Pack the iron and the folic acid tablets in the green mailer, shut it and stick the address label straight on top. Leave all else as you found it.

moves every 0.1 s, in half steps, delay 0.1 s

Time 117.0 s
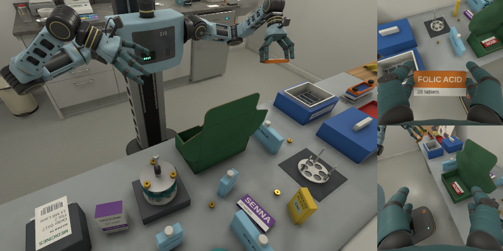C543 R464573397580558515514507401112t519434631i519566631m481566631r481434631e361589402 L595589454509574434401500487097t519556631i519443631m481442631r481558631e567597544

R519514463496492507500t500511500 L471522474488508500500
R536524433493486512500t500511499i500489499m500489499r500511499 L452538454481512501500m500530502
R551534412491482516500t500511500i500489500m500489500r500511500 L436552438477516500500
R560540396489480519500t500511500i500489500m500489500r500511500 L426560428474520501500r500469502
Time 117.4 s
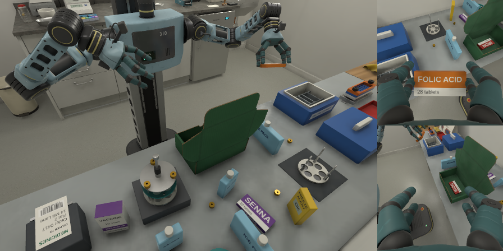C543 R467575390577561518519505402087t519449631i519552631m481552631r481448631e367591398 L590593449506570429400500492097t519556631i519443631m481442631r481558631e566601544

R564544392487480523500t500512500i500488500m500488500r500512500 L418560421472520500500m500531502
R565546390487480523500t500512500i500489500m500489500r500511500 L413558418477516500500
R566546388487480523500t500512500i500489500m500489500r500511500 L411552414483510502500r500468501e503504490
R565546387487478523500t500512500i500488500m500488500r500512500 L407546412492504502500m500532502
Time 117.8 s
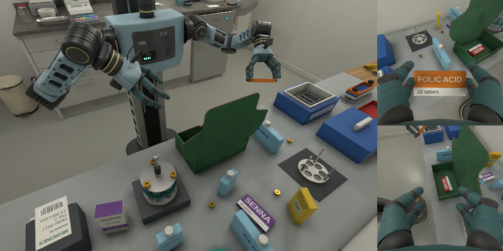C543 R479583372566571524531503405060t519463631i519539631m481539631r481461631e387592388 L577604434498559420400500502097t519556631i519443631m481442631r481558631e562609543

R565544387485480522500t500512500i500488500m500488500r500512500 L407538410501498503500e547444458
R561542394486480520500t500511500i500488500m500488500r500512500 L409534413510490503500r500468501e547470421
R556538403487482518500t500505500i500489500m500489500r500511500 L415528415514484503500m500533502e531516377
R543532421489486515500t500504500i500494500m500494500r500506500 L413520411520478505500r500467501
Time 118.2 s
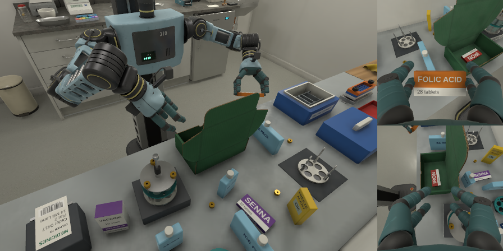C543 R490591353554580527543501410033t519477631i519526631m481526631r481474631e408586383 L563611419499561420400498499097t519556631i519443631m481442631r481558631e568603537

R532524440490490513500i500498499m500498499r500502499 L407514405525476505500
R516514463t500507499i500493498m500493498r500507498 L400512401529474503500m500534501
R505506482t500501500i500498500m500498500r500502500 L398512400529474503500
L398512400530474501500r500466501
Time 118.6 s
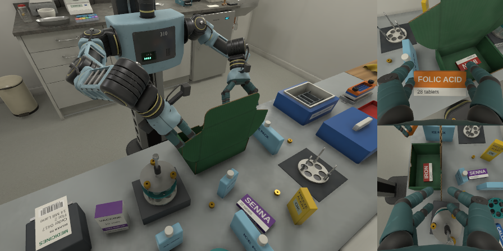C543 R496595344546585527549501413022t519482631i519520630m481520630r481480630e424576385 L549615403508572431401496485097t519556631i519443631m481442631r481558631e569612508

L400512401529474503500
L404512406529474503500m500535501
L412514413527474502500
L428512429522478501500r500465501e425462397
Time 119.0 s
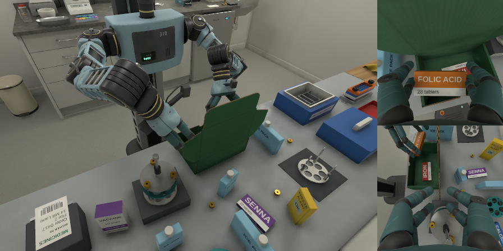C543 R495595343546585526549500413023t519480631i519520631m481520631r481480631e425575385 L533617386515582446405498469097t519556631i519443631m481442631r481558631e558612477

L445508448518484501500
L469502470m500536501
hold
L498500499r500464501
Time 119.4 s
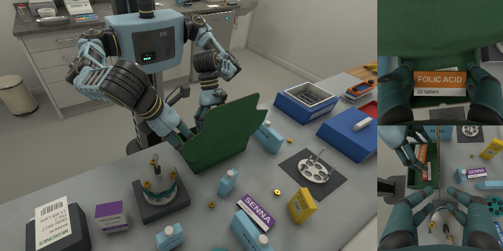C543 R495595343546585526548500413024t519480631i519520631m481520631r481480631e425575385 L524619377519588456408501461097t519556631i519443631m481442631r481558631e547606462

hold
Lm500537501
Lm500537500
Lr500463500
Lm500538500
R500498507 L502498504
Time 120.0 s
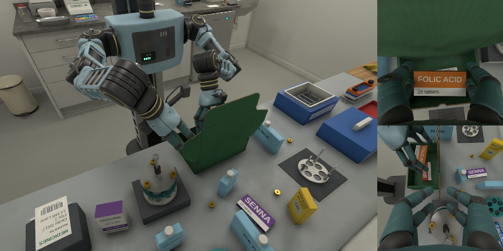C543 R495595343546585526549500413024t519480631i519520631m481520631r481480631e425575385 L524619377519587456408500461097t519556631i519443631m481442631r481558631e546606461

hold
Lr500462500
hold
Lm500539500
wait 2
L501516498r500461500
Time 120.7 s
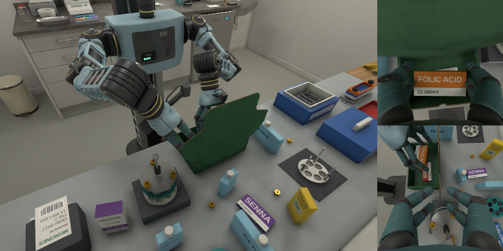C543 R495595343546585526549500413024t519480631i519520631m481520631r481480631e425576385 L525619377519587456408500461097t519556631i519443631m481442631r481558631e546606461

L502538497499498502500
L505568491m500540499
L506586490
L508586491r500460500
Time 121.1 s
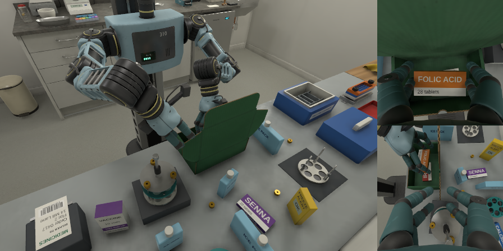C543 R495595343546585526549500413024t519480631i519520631m481520631r481480631e425576385 L525626376519588456408500460097t519556631i519443631m481442631r481558631e546608462

L506574494
L503556499
L500544500t500506500i500494500m500535503r500465504
L499528502t500510500i500491500m500530506r500469506
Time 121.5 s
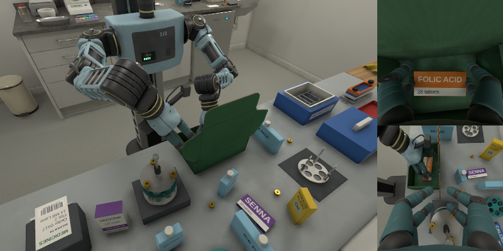C543 R495595343546585526549500413024t519480631i519520631m481520631r481480631e425576385 L526639374519588456408500460097t519557631i519443631m481442631r481558631e545613465

Lm500529507r500471507e503500502
Li500495500m500528507r500472506
Lt500501500m500527506r500474506
Lm500526505r500475505
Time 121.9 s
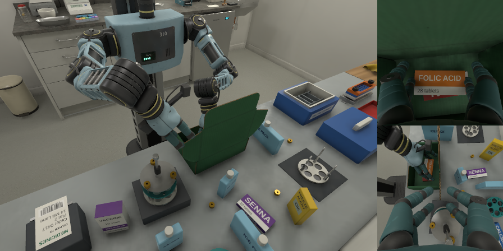C543 R495595343546585526549500413024t519480631i519520631m481520631r481480631e425576385 L526641374519587455408500460112t519566631i519434631m481441634r481558634e545614466

L501500503m500524504r500477504
Lm500523504r500478504
Lm500521503r500479503
Lm500520503r500481503
Lm500519503r500482502
Lm500517503r500484502
Lm500516502r500485502
Lm500514502r500487502
Lm500513502r500488502
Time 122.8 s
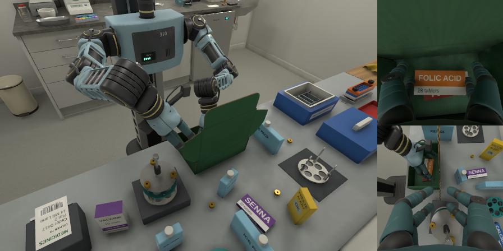C543 R495595343546585526549500413024t519480631i519520631m481520631r481480631e425576385 L526641374519588456408500460112t519566631i519434631m481441634r481559633e545614466

Lm500512502r500489502
Lm500510502r500490502
Lm500509502r500491502
Lm500508502r500492502
Lm500507502r500494502
Lm500505502r500495502
Lm500504501r500496501
Lm500503501r500497501
Lm500502501r500498501
Lm500501500r500498500
Lm500501500r500499500
Lm500500499r500500499
Lm500499500r500501500
Lm500498500r500502500
Lm500498500r500502500
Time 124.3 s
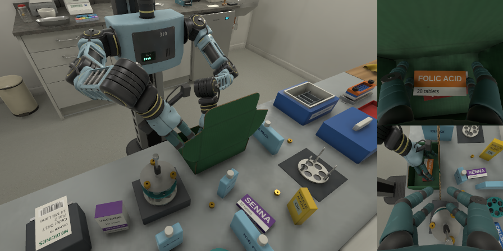C543 R495595343546585526549500413024t519480631i519520631m481520631r481480631e425576385 L526641374519588455408500460112t519566631i519434631m481438632r481562632e545614466

Lm500497499r500503499
hold
Lr500502499
L500490504
L499472506
L497446510
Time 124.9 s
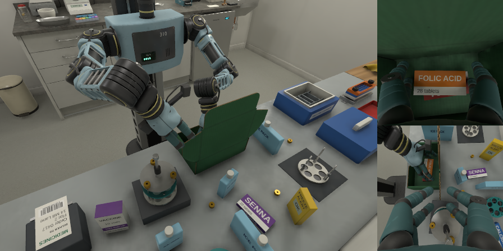C543 R495595343546585526549500413024t519480631i519520631m481520631r481480631e425576385 L526641374519588455408500460112t519566631i519434631m481434631r481566631e545614466

L496418516
L501400526500506500500t500488500i500512500m500511500r500488500
L514390536501512498500
L534392549503522499500t500489500i500511500m500511500r500489500e544460511
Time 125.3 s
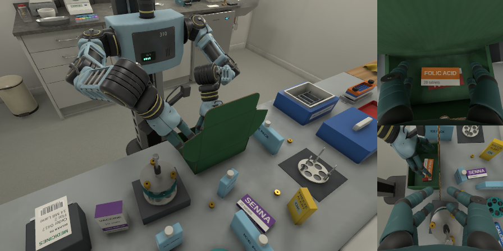C543 R495595343546585526549500413024t519480631i519520631m481520631r481480631e425576385 L525627377518587455408499462105t519560632i519439632m481439632r481561632e546611464

L555400561504532498500t500490499i500510499m500510499r500490499
L569408569505540499500t500489500i500511500m500510500r500489500
L577414574505544499500t500489500i500511500m500510500r500489500e577452555
L577418572505546499500t500488500i500512500m500511500r500489500e582436566
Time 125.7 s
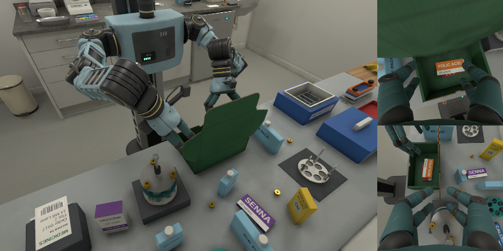C543 R495595343546585526549500413024t519480631i519520631m481520631r481480631e425576385 L534611387511588454402501479079t519547631i519452631m481451631r481548631e555605468

L575422566505546499500t500489500i500512500m500511500r500489500e573434565
L569430556504546500500t500489500i500511500m500511500r500489500e556440555
L565440544504548500500t500488500i500512500m500511500r500488500e542448547
L559450529504548500500t500488500i500512500m500511500r500488500e529454533
